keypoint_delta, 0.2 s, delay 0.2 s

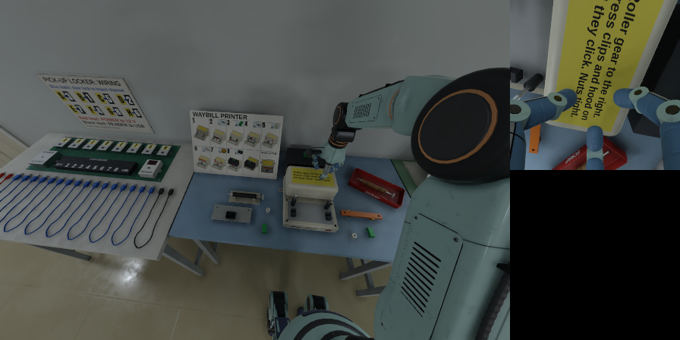R 273 532 424, 1 100 0, 37 0 93, 42, tips 0 -29 147, 25 15 147, -25 14 147. Base. Camera 692, 0 78 63, 100 0 0

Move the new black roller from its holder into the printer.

R395494492504499492497500504i500500500m499500500 B500500500
